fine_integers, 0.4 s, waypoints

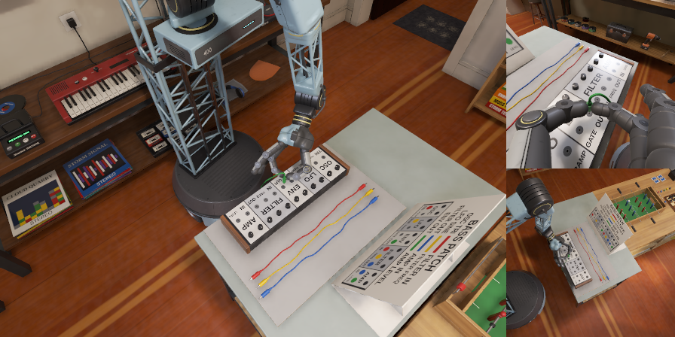R 595 -160 916, 24 -75 -61, -94 -33 3, 4, tips 0 -16 159, 30 94 177, 0 11 161, -30 94 176. Base. Camera 941 -616 1787, -42 39 -82, 74 67 -6
59530,-15987,91620,19868,-13910,9494,381,0,-1601,15856,3034,9410,17651,0,1109,16093,-3034,9415,17631,0,0,0

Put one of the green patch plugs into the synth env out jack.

59380,-16023,89788,19683,-13979,9403,0,0,-783,15354,3034,9357,17663,0,-383,15096,-3034,9333,17651,0,0,-1
